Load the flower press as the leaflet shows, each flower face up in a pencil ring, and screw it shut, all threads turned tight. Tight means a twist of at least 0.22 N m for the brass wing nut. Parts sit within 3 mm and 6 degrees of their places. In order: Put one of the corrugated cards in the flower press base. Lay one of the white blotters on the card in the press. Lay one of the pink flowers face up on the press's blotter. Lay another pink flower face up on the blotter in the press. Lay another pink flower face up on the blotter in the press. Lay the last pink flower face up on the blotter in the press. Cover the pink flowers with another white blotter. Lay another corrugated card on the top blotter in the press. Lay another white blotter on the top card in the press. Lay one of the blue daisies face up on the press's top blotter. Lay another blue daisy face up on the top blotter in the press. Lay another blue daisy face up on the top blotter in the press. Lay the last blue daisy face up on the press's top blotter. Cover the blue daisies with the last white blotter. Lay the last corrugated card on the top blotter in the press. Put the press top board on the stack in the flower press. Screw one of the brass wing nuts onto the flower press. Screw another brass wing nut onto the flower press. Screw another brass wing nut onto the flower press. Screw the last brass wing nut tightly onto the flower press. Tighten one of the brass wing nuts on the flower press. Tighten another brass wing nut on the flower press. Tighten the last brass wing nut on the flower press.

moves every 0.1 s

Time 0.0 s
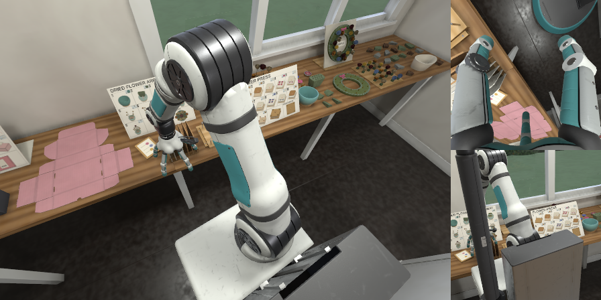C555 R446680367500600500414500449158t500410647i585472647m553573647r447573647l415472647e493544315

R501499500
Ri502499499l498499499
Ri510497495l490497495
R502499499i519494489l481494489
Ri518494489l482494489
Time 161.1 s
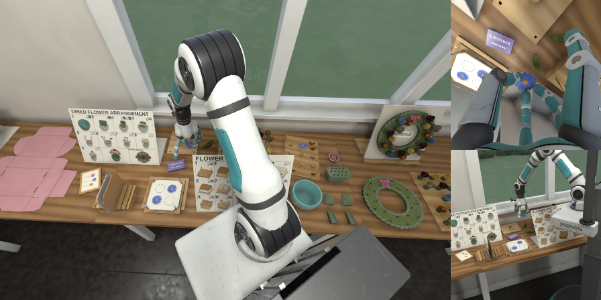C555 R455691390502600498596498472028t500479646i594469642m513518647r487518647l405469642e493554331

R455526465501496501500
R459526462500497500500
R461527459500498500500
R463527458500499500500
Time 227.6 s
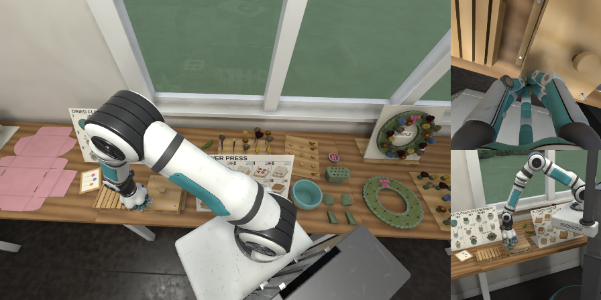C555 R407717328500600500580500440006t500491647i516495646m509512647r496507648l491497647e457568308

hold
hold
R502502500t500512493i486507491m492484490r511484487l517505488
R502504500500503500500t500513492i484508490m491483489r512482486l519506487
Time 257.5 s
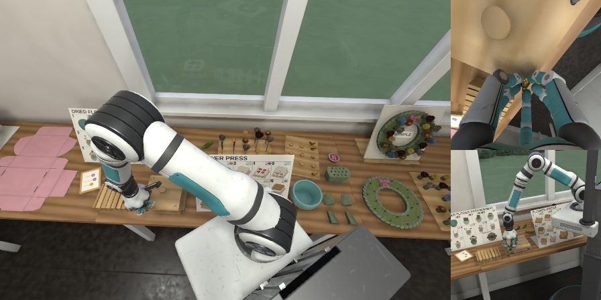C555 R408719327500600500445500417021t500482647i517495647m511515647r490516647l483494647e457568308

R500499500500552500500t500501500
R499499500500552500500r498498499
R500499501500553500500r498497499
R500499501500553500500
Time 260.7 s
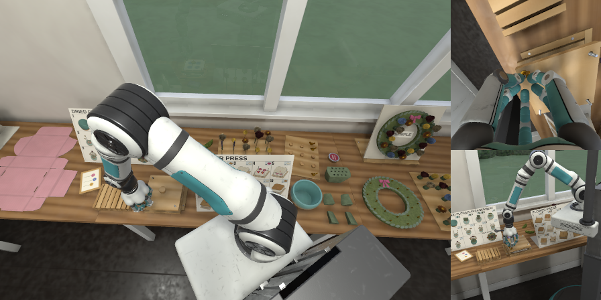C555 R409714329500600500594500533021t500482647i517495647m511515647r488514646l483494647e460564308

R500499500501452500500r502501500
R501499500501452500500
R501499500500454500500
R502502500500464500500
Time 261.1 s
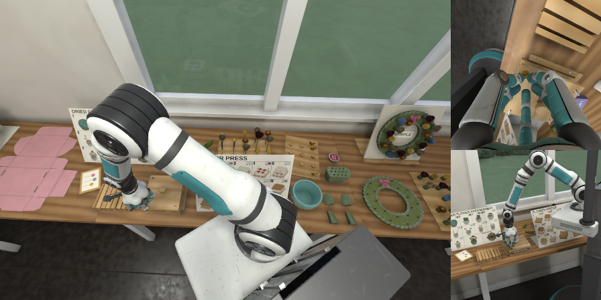C555 R409714329500600501552500585020t500482647i517495647m511515647r490515646l483494647e460564308

R502506500500476500500
R501511500500488500500
R501513500500500500500
R502509499500521500500
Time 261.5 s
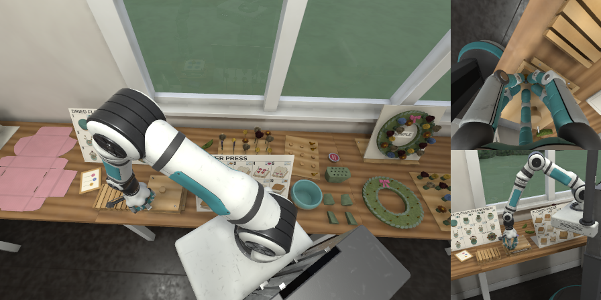C555 R409719329500600500543500590020t500482647i517494647m511515647r490515646l483494647e458567309

R502502498500541501500
R502499498500550501500
R501499498500552501500l501499499
R501499498499553500500
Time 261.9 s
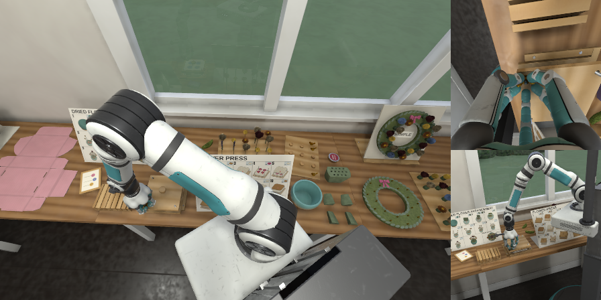C555 R409719328499600501593500537020t500482647i517493647m511515647r490515646l482496647e457568309

R501499498499549500500i500502499l501498499
R501499499500530500500
R501499499500511500500
Ri500503500l502497500
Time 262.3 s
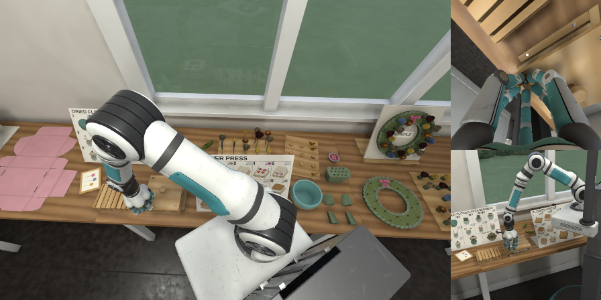C555 R409719328500600500600500501020t500482647i518493647m511515647r490515646l482495646e457568309

hold
hold
Ri499503499
Rl502498499
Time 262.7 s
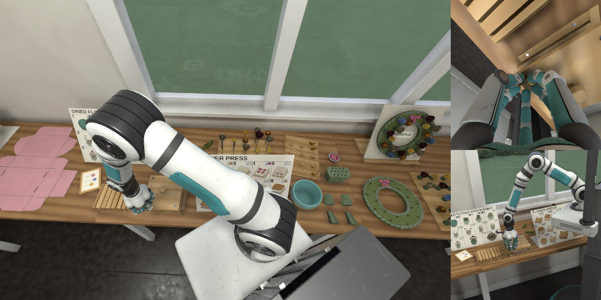C555 R409719328500600500600500501020t500482647i517494647m511515647r490515646l483494647e457568309

hold
hold
Rl502499500
R501497500t500499500i500501500m500501500r499501500l500499500
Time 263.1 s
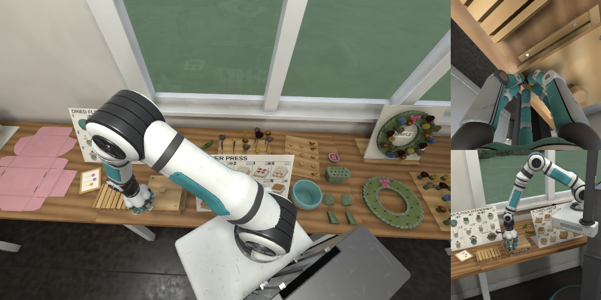C555 R409719328500600500600500501020t500482647i517495646m511515647r490515646l483494647e457568309

R502488502i501501500m501501500
R503476507
R508473526501499500500l500499499
R514477546501498500500i501499500l499500500
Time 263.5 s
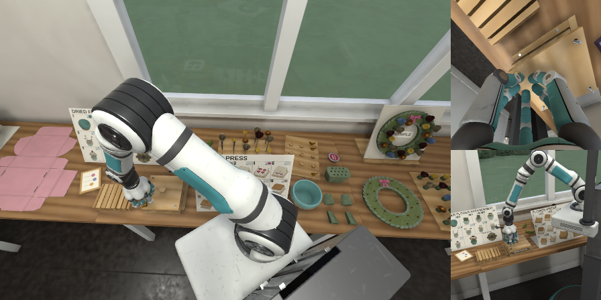C555 R411710336500600501600500502023t500481647i518496646m512516647r489516646l483493646e462563310

R518479557500497501500l499501500
R520479560500496501500
R523478558501496501500i500499500
R525477557502496501500
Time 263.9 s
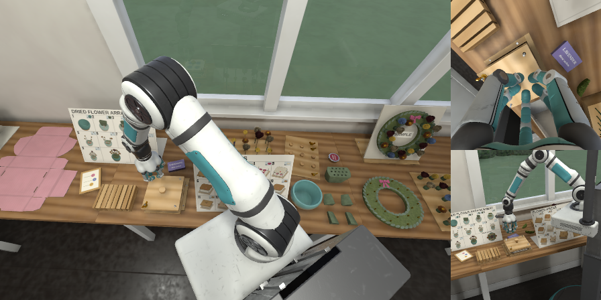C555 R420701361498600501600502508023t500481647i519494646m512516647r489516646l482494646e471560320

R529477555503497501500
R532478554503497501500
R535478552503497501500
R539480550503497501500
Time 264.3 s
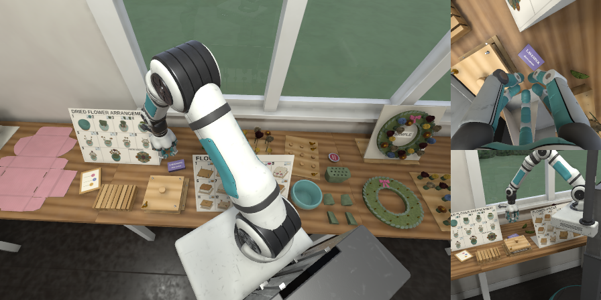C555 R434692384496600504599504512023t500481647i518494646m512516647r489516646l482494646e482557327

R542480548503498501500
R545481545503499501500
R549482542503499500500
R552483539503499499500
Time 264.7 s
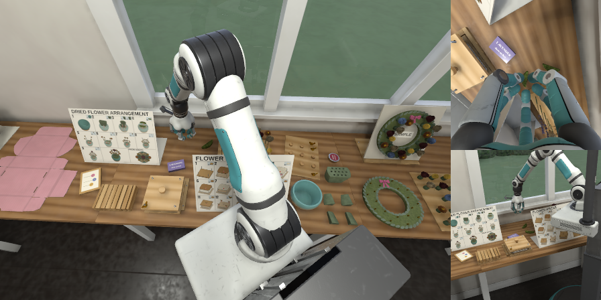C555 R453684404494600508599504515023t500481647i518494646m512516647r489516646l482494646e493554332

R554484536503500499500
R556485533503500499500
R558486530503500499500
R559487527503500499500
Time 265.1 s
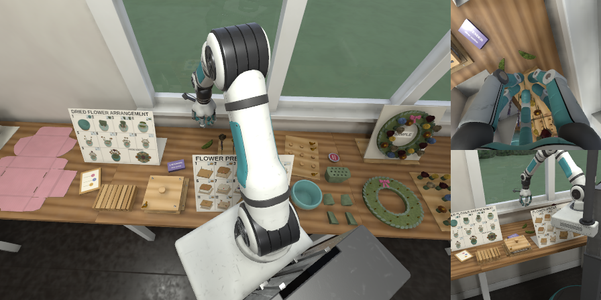C555 R478678418495599512599503515023t500481647i518494646m512516647r489516646l482494646e504552335

R561489524503500499500
R563491521502501498500
R564493517502501498500
R564494515502501498500
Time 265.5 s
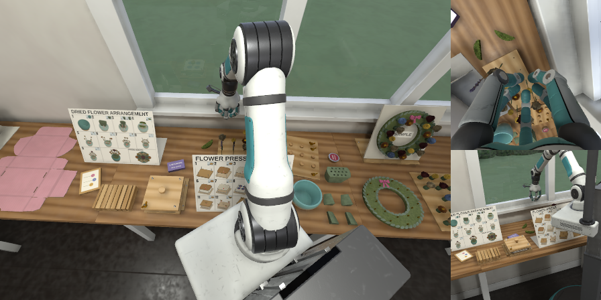C555 R505675427497599515599501515023t500481647i518494646m512516647r489516646l482494646e515551336

R565495512501501498500
R565497509501501497500
R566500506
R566501504500500497500
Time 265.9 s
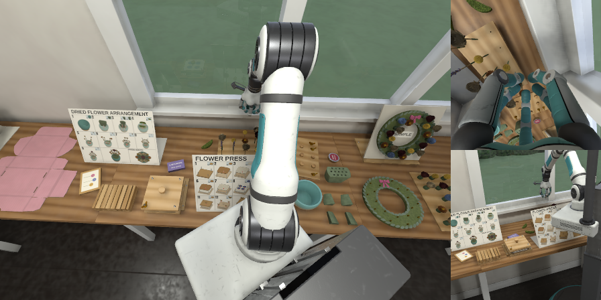C555 R533674431500599516599498514023t500481647i518494646m512516647r489516646l482494646e526552338

R566504501
R565506499500500498500
R565509496500500498500
R565511495499500497500
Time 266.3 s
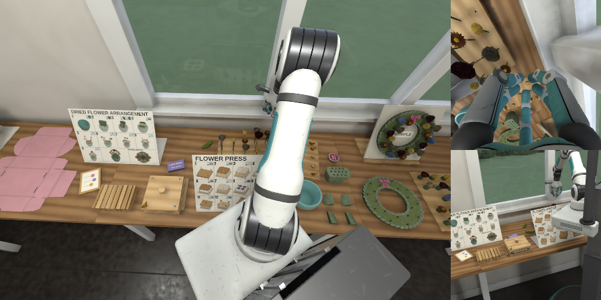C555 R558677431502599515599496514023t500481647i518494646m512516647r489516646l482494646e537556340

R564516493498499498500
R562519492498498498500
R560523491498497498500
R559526490498497499500
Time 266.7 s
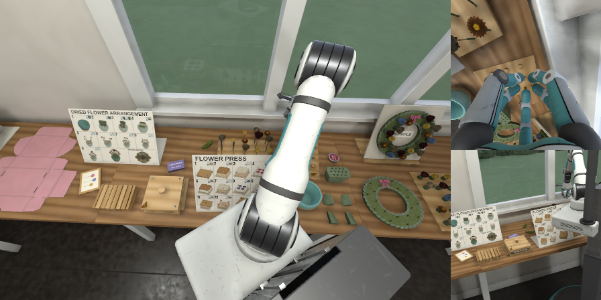C555 R588688427503599511598495518023t500481647i518494646m512516647r489516646l482494646e550564344

R556531488498496499500
R553535487497495499500
R550539487496494500500
R547542486496493501500
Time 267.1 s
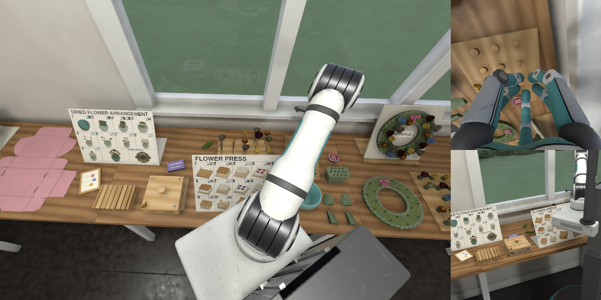C555 R609701423502600507597496524023t500481647i518494646m512516647r489516646l482494646e563579348

R542545484497492501500
R537546484497492500500
R529540485497493500500
R521531488497494501500
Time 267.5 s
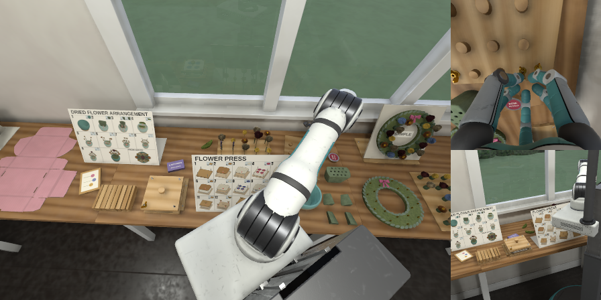C555 R625721416500600502593500536023t500481647i518494646m512516647r489516646l482494646e574599349

R511517492
R503506497
hold
hold
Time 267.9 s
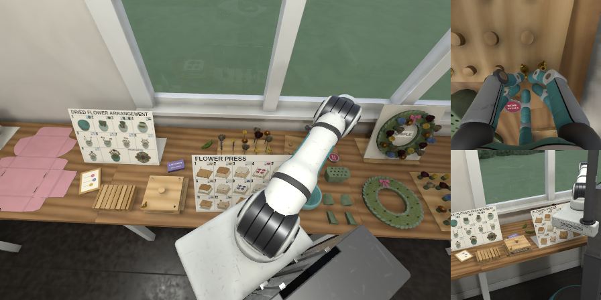C555 R628726414499600500592501538023t500481647i518494646m512516647r489516646l482494646e576604349

hold
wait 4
R498499498
hold
hold
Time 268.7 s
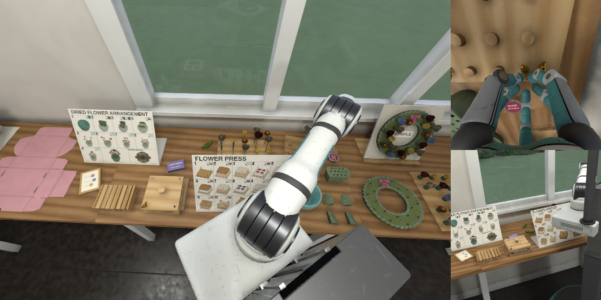C555 R627726414499600500592501538023t500481647i518494646m512516647r489516646l482494646e576604349

hold
R494501497500499499500
R488504496
R489507497
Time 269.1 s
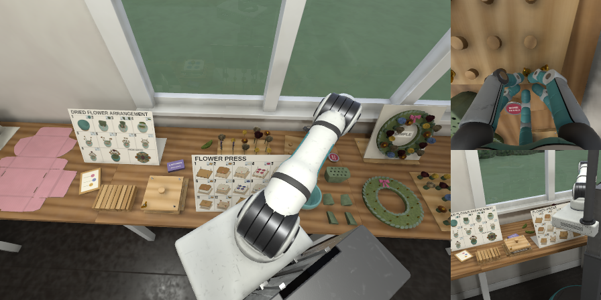C555 R625727413500600500592500539023t500481647i518494646m512516647r489516646l482494646e575602349

R494510498
R498512498
R499511499
R499507499
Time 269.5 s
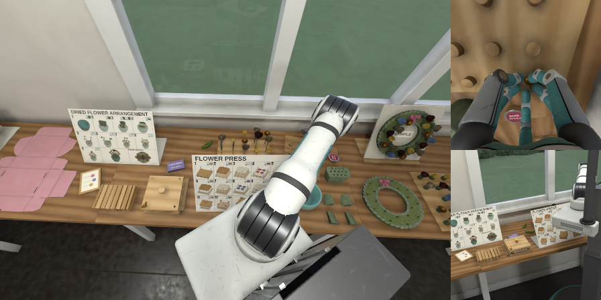C555 R624731413500600500592500539023t500481647i518494646m512516647r489516646l482494646e575605350

hold
hold
hold
R500499499t500504499i497501500m497497499r502497500l503501500
R500500499t500506499i495501500m497495499r503496500l504502500
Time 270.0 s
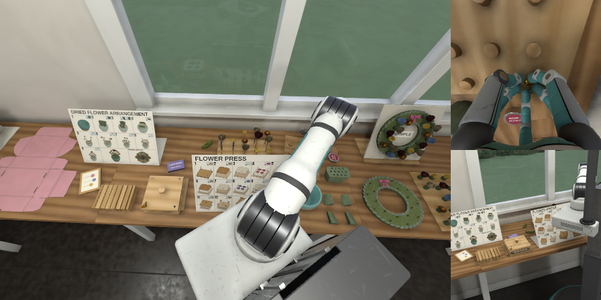C555 R624733413500600500592500539021t500482647i518494647m511516647r489515647l482494646e575606350

Rt500505500m497496500r503496500
R500500499t500504500i495502500m497496500r503496500l504502500
Rt500504500i500500499m500501500r503496500l504501500
Rt500505499i500500499r504495499l505501500
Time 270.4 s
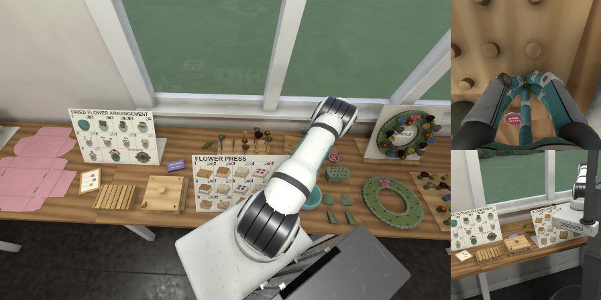C555 R624733413500600500592500539012t500487647i515495648m509513647r491511647l487496647e575606350

Rt500506500m501501499r504495499l505501500
Rt500506500r504495499l505502500
Rr505494501l506502500
R499498500t500501499r505493501l508502501
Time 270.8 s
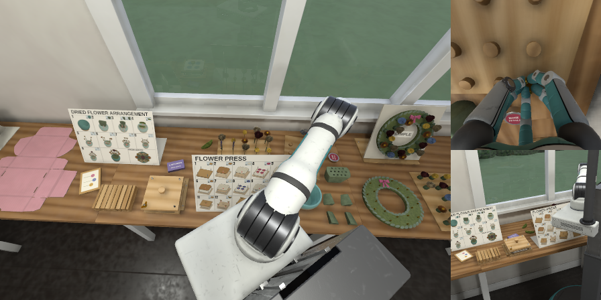C555 R624733413500600500592500539009t500490649i517495647m511515647r494508650l489497649e575606350

R498487501501499499500t500506496i494502497m496495497r504494495l508502495
R496474503502498498500t500511494i489504494m493491495r507490490l513505490
R489456509506494495500t500514492i485505492m491488492r509486486l516506486
R480447513509491493500r509486488
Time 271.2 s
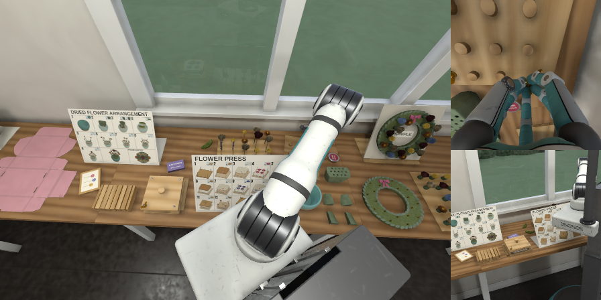C555 R621719416505600507589492544007t500492647i515495646m509513646r495509648l491498647e572595349

R472443512511489492500l515504490
R465445509510488493500t500510494i490503494m494490494r508488491l513503492
R459449507508488495500t500508495i492502495m496492495r506489492l511502493
R453454506507488496500
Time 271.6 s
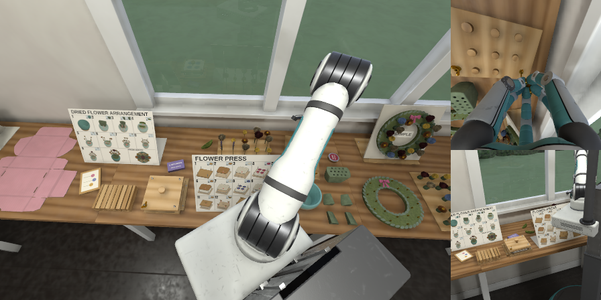C555 R605697421512597522579477557007t500491647i515495646m509513646r495509648l491498647e560570343

R448461505506488497500t500509495i490503495m495490495r507488492l512503493
R444466504505488497500t500511494i489504494m493489494r508487491l514503491
R441471504504487498500i488504493m493488493r509486489l515504490
R439476505504486499500r509486490
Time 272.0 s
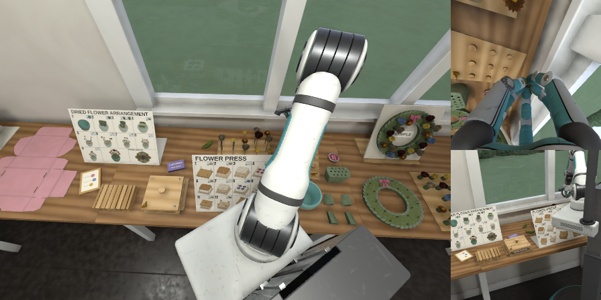C555 R584684424512594531567469567007t500492647i515495646m509513646r495509648l491498647e546555336

R438481504503486500500
R437484503502486500500
R436486502502486500500
R435489501501485500500
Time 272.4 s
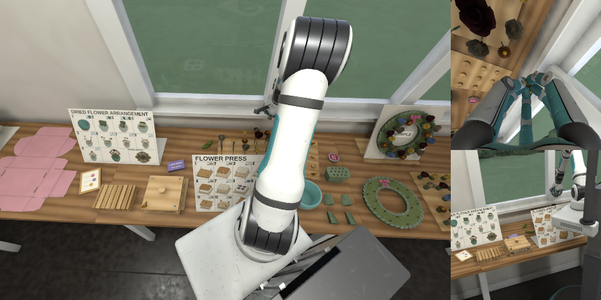C555 R553676426506593537549466580007t500492647i515495646m509513646r495509647l491498647e535548331

R435492500501485500500
R435494498501485500500
R435495496500484501500
R436496494500484501500
